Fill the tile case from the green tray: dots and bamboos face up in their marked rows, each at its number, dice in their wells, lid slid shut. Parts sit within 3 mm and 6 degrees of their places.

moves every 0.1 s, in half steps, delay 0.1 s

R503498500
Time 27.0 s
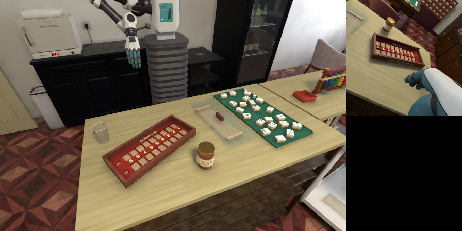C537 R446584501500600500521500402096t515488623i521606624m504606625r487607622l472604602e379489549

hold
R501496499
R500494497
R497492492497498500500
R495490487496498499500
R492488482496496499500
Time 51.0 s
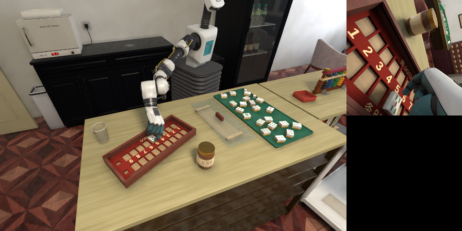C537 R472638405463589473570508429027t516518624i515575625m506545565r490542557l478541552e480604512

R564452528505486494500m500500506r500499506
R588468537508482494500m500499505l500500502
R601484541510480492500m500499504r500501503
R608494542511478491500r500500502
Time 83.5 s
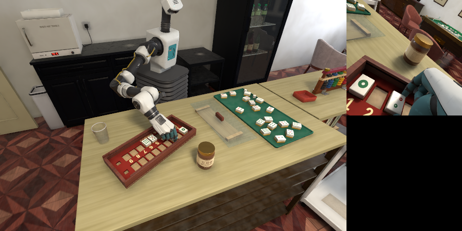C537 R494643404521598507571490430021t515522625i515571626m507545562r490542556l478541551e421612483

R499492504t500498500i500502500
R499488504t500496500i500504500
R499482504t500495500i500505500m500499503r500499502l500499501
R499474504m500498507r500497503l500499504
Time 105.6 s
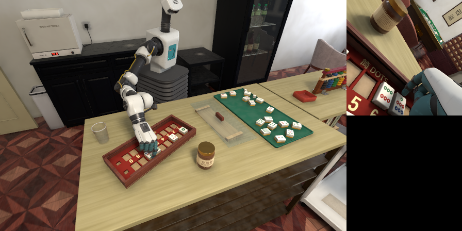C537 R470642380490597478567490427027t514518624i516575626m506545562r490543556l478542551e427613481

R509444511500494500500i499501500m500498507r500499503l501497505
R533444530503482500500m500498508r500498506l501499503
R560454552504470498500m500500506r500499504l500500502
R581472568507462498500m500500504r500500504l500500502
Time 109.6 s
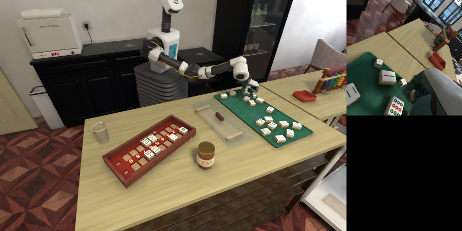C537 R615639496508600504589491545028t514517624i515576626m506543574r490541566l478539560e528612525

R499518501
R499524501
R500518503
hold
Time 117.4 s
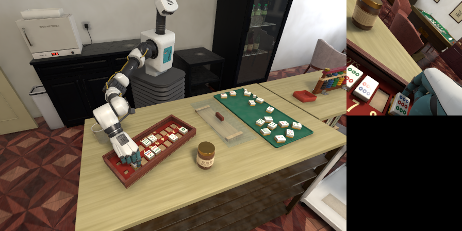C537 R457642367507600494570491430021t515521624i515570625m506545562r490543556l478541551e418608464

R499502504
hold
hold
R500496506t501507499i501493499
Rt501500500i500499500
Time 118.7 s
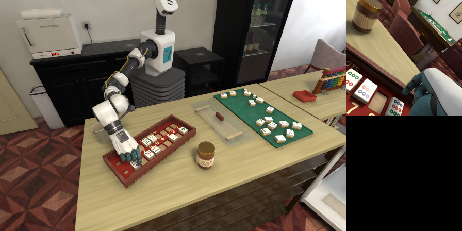C537 R458636368508600494571490430029t515516624i514577626m507544567r490542559l478541553e417605463

R578450566490470499500m500500504r500500504l500500503
R588458575490466499500r500500502
R594464578490464499500m500500501r500500502l501500502
R596466576491466498500t500501500
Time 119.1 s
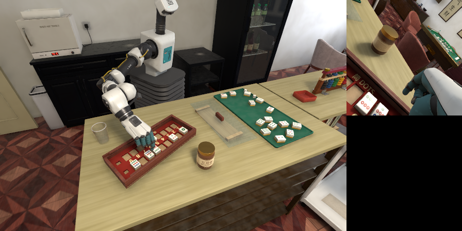C537 R472626379509599490583487446029t515516624i515577626m507543573r490541564l478540557e411601465

R596466576490466496500
R593466576490466496500m500500501l500499501
R593466576489464498500
R593468574490466499500
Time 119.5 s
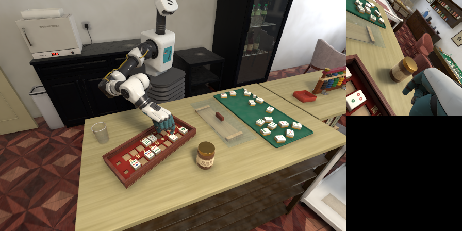C537 R491620393514598485593482468028t515517624i515577626m507543574r490541566l479540559e413604465

R596470576490466499500
R596474576490466499500
R596482576490466499500
R596486576490466499500
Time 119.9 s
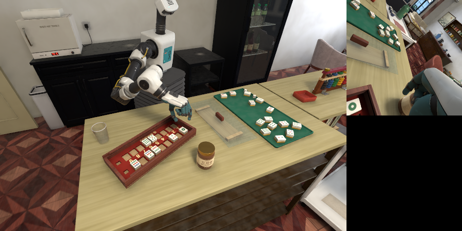C537 R510615408518597482598480492028t515517624i515577626m507543574r490540566l478539559e429615463

R597490578490464499500
R596494576490466499500
R596496576490466499500
R596496576490466499500
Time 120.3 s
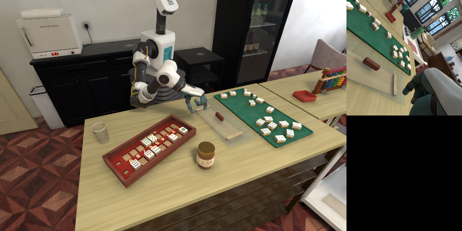C537 R532614424524595480596480519028t515517624i515577626m507543574r490540566l478539559e459626468

R596496576490466499500
R597500578490466499500
R597504578489466498500
R596508576489466498500
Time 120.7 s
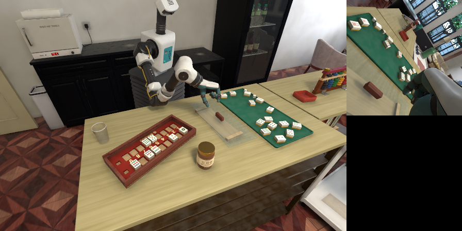C537 R551614439529593480589482543028t515517624i515577626m507543574r490540566l478539559e483629478

R596514576490466499500
R594516575490466499500
R593522574490466499500
R593524574489466498500
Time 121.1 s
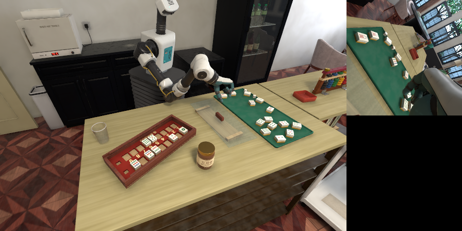C537 R568617452534592480578484561028t515517624i515577626m507543574r490540566l478539559e497628488

R593528574489466498500
R593526574489466498500
R593528574490466499500
R593526574490466499500
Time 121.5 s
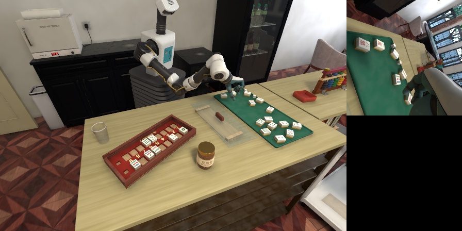C537 R587623466539590483561489579028t515517624i515577626m507543574r490540566l478539559e510623501

R591526572489466498500
R588524570489468498500
R575520560491476498500
R559516548494482497500
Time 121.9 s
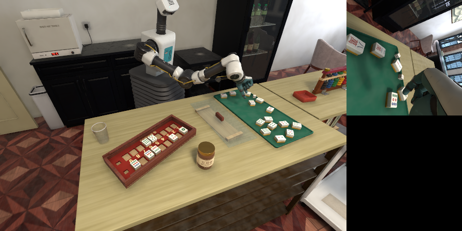C537 R606628480544589486541494591028t515517624i515577626m507543574r490540566l478539559e519613508

R533508530
hold
hold
R497496500500500500500
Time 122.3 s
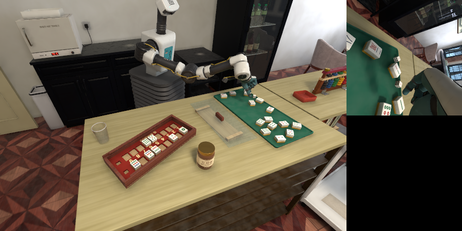C537 R614631487545588487533497594028t515517624i515577626m507543574r490540566l478539559e523607510

hold
hold
hold
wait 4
B502499505
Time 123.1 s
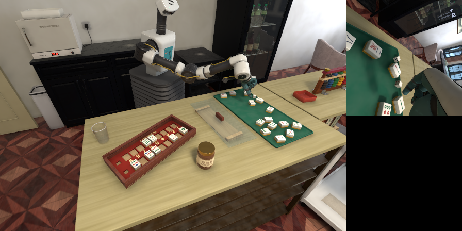C537 R614631487545588487533496594028t515517624i515577626m507543574r490540566l478539559e523607510

B506495519
B512490538
B516487551
B517487553
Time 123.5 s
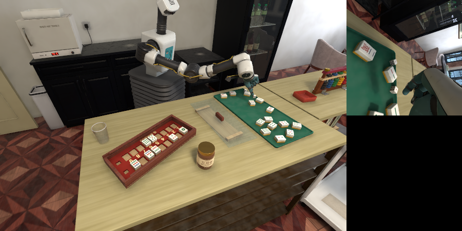C537 R622631495546588491524496597028t515517624i515577626m507543574r490540566l478539559e530606510

B515489545
B509493527
hold
hold
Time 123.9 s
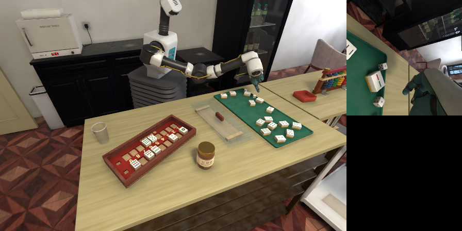C537 R631631504547588496516496599028t515517624i515577626m507543574r490540566l478539559e537607511

hold
hold
hold
hold
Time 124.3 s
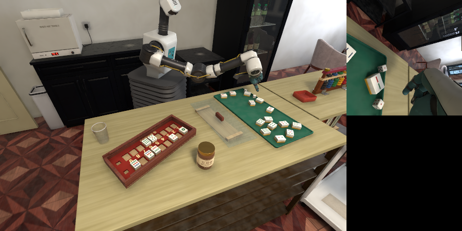C537 R630631504547588495516497599028t515517624i515577626m507543574r490540566l478539559e537607511

hold
hold
R497496503
hold
Rt500501500i500498500
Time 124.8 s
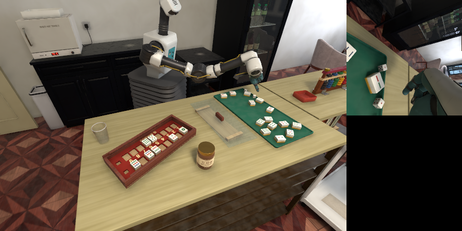C537 R630631504547588495516496599028t515517624i515577626m507543574r490540566l478539559e537607511

R499518504500502500500t500505500i500494500
R500550506500504500500
R499564507t500505500i500494500
R500548506t500504500i500495500
R500528503t500504500
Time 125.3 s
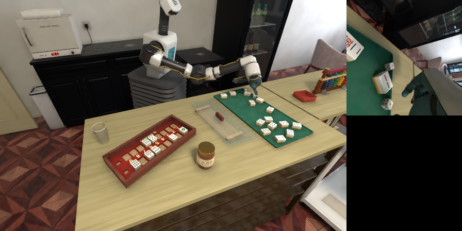C537 R630639504547588495518496598020t515522625i515571626m507543574r490540566l478539559e535610512

R499520501i501495499m500500499
R497514500t501508498i501491498m500500498r500500498l501500498
R497506503t500501500i500501500m499500500r500499500l501500500
Rm500500501r500500501
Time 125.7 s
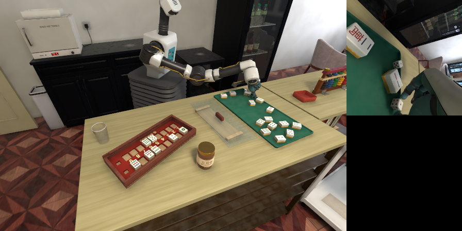C537 R631644504547588495518496598012t515527624i516564625m507543573r490540566l478539559e535612512

Ri499504501r500500501
Rt500499500i499503500
hold
Rt500502500i500499500
Rt500505500i500496500
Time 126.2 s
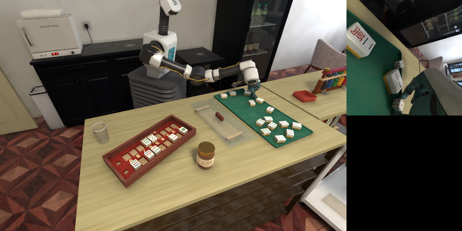C537 R630645504547588495518496598014t515526624i515567625m507543574r490540566l479539559e535612512

R499498501t500505500
Rt500505500i501495500
R499498501t500504500i501495500
R499496501t500504500i501495500
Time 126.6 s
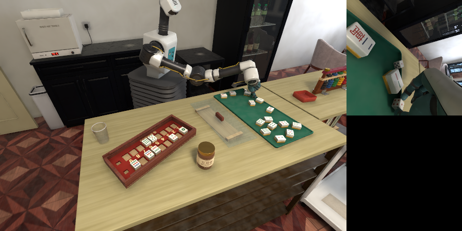C537 R631645504547588495518496598007t515532624i515564625m507543574r490540566l479539559e535612512

R499492501t500502500i501494500
R497476500t500504499i500495499
R496456502500502500500t501510497i501491497m500500497r500500497l500500498
R490432491500510500500t502516494i502487494
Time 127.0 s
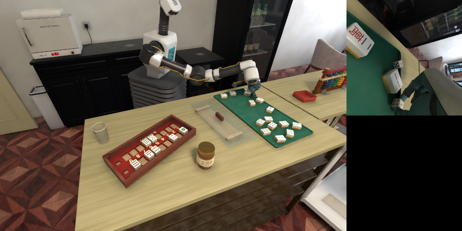C537 R630644504547588495518496598005t515533625i516561626m507543574r490540566l479539559e535611512

R476418476500518500500i502487495m500500497r500500497l501500497
R460418452500526500500t501515495i502485495m500500497r500500497
R445428433500528500500m500500497r500500497l501501498
R437438421500530500500m500500497r500500497l500500498
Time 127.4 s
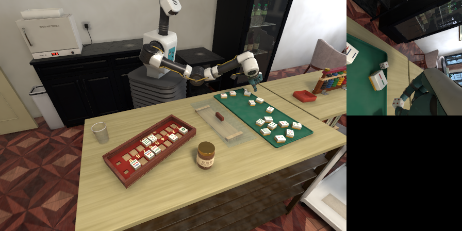C537 R626629499546588490528496596003t515535624i515561625m507543571r490540562l479539556e534613512

R434442415499530501500
R434446415499530501500m500500497r500501497l500500498
R434446415499530501500
R435448417500530500500m500500497r500501498l500501498
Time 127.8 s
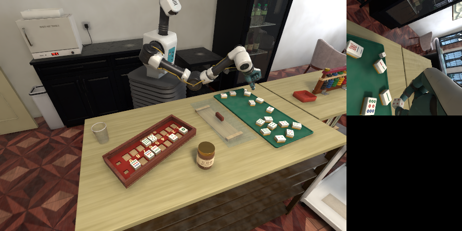C537 R614618482543588480547496588003t515534624i515560626m507544567r490540559l479539554e531618505

R435446417500530500500
R434448415500530500500m500501498r499501498l500501499
R432450414499530501500
R432458411499530501500
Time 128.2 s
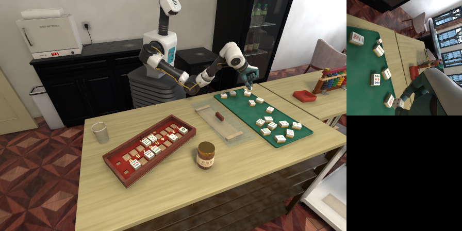C537 R599607462537588471566496575003t515534624i515560626m507544564r490541557l478541552e525619491

R432466411500530500500m500501499r500502499l500501499
R431474410500530500500
R428482407500530500500
R428490407500530500500
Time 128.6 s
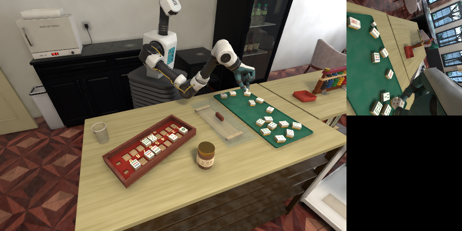C537 R587602446531588465579496561004t515534624i515560626m507545563r490543556l478542551e518618480

R428496407500530500500
R426496409499530501500
R424496409497530500500
R421496414499530499500
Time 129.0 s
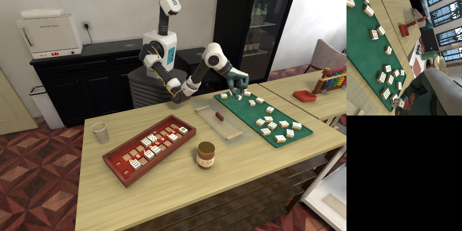C537 R572601426523588459590496544004t515534624i515560626m507546563r490543556l478542551e505619467

R418496417500530500500
R414496422500530500500
R410496423500530500500
R409498425499530499500
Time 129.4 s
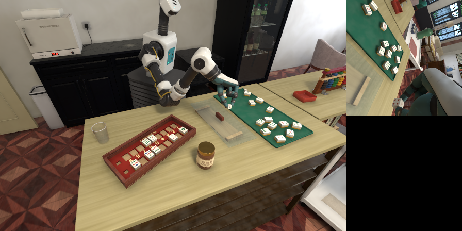C537 R554601407514588455597496522004t515534624i515560626m507546563r490543556l478542551e484617454

R409498425500530500500
R410506426499530501500
R409514425499530501500
R412524428499530499500
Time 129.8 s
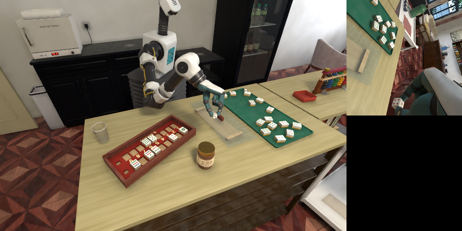C537 R537601393505588453600496504004t515534624i515560626m507546563r490543556l478542551e469614449

R412530428499530499500
R413538429500530500500
R418542430500530500500
R418546430500530500500
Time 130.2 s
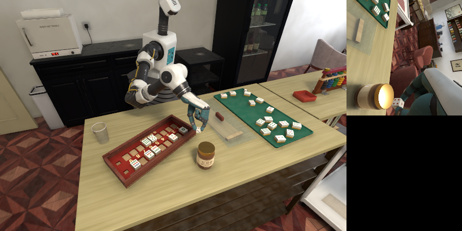C537 R520608378496588453599496484004t515534624i515560626m507546563r490543556l478542551e448609446

R419546432500530500500
R416546432500530500500
R416546432497530500500
R416546432497530500500
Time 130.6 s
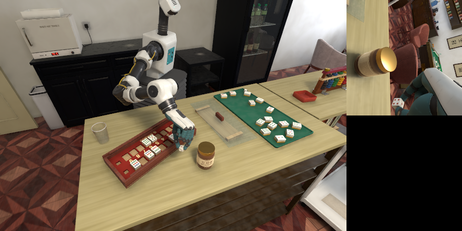C537 R503618364486589456593496464004t515534624i515560626m507546563r490543556l478542551e436603447

R419544434499530501500
R429540441500524500500
R440534450500518500500
R460520469500512500500
